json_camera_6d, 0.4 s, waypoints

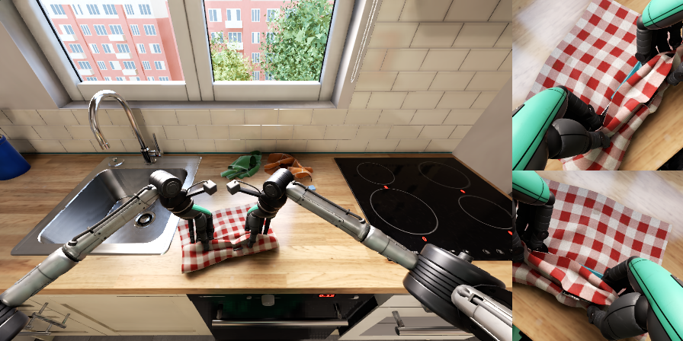R -16 210 559, -17 98 5, -20 -9 98, 4, tips 16 42 122, 21 64 125, 4 59 124, -13 58 122, -27 61 110. L -143 213 556, 17 99 4, -21 7 -98, 0, tips 16 -42 126, 23 -56 127, 4 -48 126, -13 -47 121, -28 -49 109. Base. Head 0 39. Camera 713, 0 -77 -64
{"right": {"position": [-0.016, 0.210, 0.559], "rotation": [-0.964, -0.155, -0.216, -0.204, -0.087, 0.975], "gripper": 0.004, "thumb": [0.016, 0.042, 0.122], "index": [0.021, 0.064, 0.125], "middle": [0.004, 0.059, 0.124], "ring": [-0.013, 0.058, 0.122], "little": [-0.027, 0.061, 0.110]}, "left": {"position": [-0.143, 0.213, 0.556], "rotation": [0.964, -0.154, -0.216, -0.207, 0.070, -0.976], "gripper": 0.000, "thumb": [0.016, -0.042, 0.126], "index": [0.023, -0.056, 0.127], "middle": [0.004, -0.048, 0.126], "ring": [-0.013, -0.047, 0.121], "little": [-0.028, -0.049, 0.109]}, "base": [0.000, 0.000, 0.000], "head": [0.001, 0.680]}

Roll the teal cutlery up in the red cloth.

{"right": {"position": [-0.016, 0.219, 0.561], "rotation": [-0.964, -0.115, -0.239, -0.204, -0.254, 0.945], "gripper": 0.000, "thumb": [0.016, 0.052, 0.118], "index": [0.021, 0.058, 0.123], "middle": [0.004, 0.057, 0.123], "ring": [-0.013, 0.057, 0.121], "little": [-0.028, 0.061, 0.110]}, "left": {"position": [-0.143, 0.221, 0.558], "rotation": [0.965, -0.111, -0.239, -0.206, 0.245, -0.947], "gripper": 0.000, "thumb": [0.017, -0.066, 0.117], "index": [0.020, -0.041, 0.121], "middle": [0.005, -0.042, 0.123], "ring": [-0.013, -0.047, 0.121], "little": [-0.028, -0.049, 0.109]}, "base": [0.000, 0.000, 0.000], "head": [0.003, 0.681]}
